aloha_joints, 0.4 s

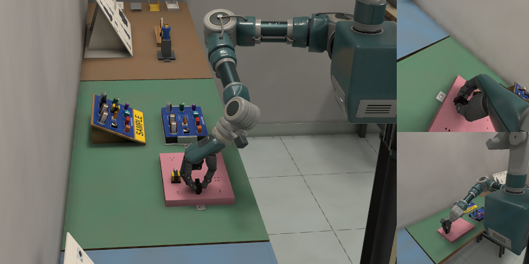R joints 89 14 -113 112 -138 78 -72, 469 89 45, 1 0 -100, 100 7 1, 11, tips 15 34 124, 23 60 125, 6 60 125, -10 40 64, -21 40 58. Torso joints 669. Base. Camera 575 1558 954, -6 -89 -46, -100 6 3
[1.558, 0.239, -1.967, 1.957, -2.411, 1.357, -1.262, 0.12, 0.015, 0.034, 0.124, 0.023, 0.060, 0.125, 0.006, 0.060, 0.125, -0.010, 0.040, 0.064, -0.021, 0.040, 0.058, 0.669, 0.000, 0.000, 0.000]

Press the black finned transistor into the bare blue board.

[1.565, 0.242, -1.962, 1.961, -2.403, 1.360, -1.266, 0.00, 0.017, 0.055, 0.116, 0.022, 0.050, 0.121, 0.006, 0.052, 0.121, -0.010, 0.040, 0.060, -0.021, 0.040, 0.055, 0.669, 0.000, 0.000, 0.000]
